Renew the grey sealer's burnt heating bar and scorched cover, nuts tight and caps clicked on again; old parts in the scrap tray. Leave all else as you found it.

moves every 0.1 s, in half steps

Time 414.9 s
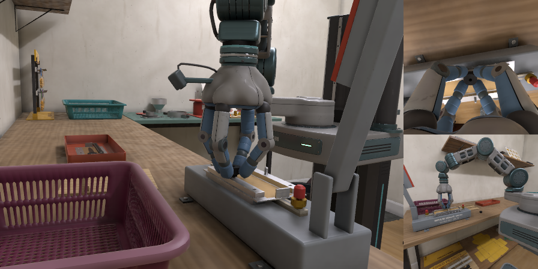C509 R512534384500600500556500583020t500479658i520500658m500519659r480500658e527444451

R500500500500592500500t500512493i481500489m500482489r520500489
R500500500500606500500
R500498500500608500500t500511495i482500491
R500498500500608500500i483500491e500502502
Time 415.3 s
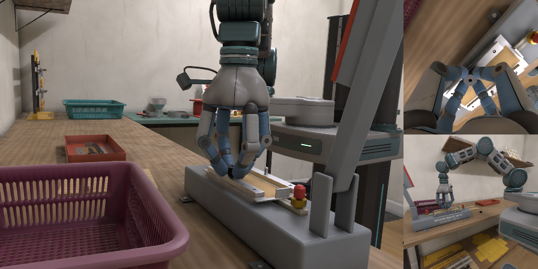C509 R512534384500600500597500525018t500481657i518500657m500518657r481500657e527443450

R498498500500610500500
R498498500500610500500
R500498500500610500500
R500498502500608500500
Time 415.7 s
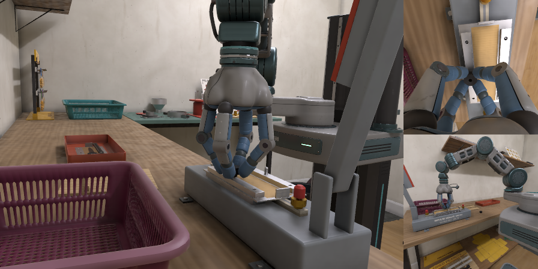C509 R512534384500600500589500455018t500481657i518500657m500518657r481500657e527443450

R500498502500608500500
R500498502500610500500e500502500
R500498502500610500500
R500498502500608500500
